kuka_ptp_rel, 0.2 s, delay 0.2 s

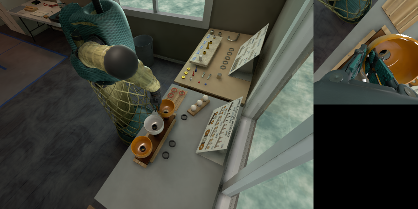R joints 119 25 23 137 -110 -36 -10, 451 -168 188, -3 -1 -100, 90 43 -3, 10. Torso joints 831. Base. Camera 828 -752 1144, -33 51 -80, 90 43 -10

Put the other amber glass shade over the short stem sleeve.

PTP_REL {A1 0.02, A2 -0.02, A3 -0.07, A4 -0.11, A5 0.16, A6 0.13, A7 -0.21}
GRIP(0.0)
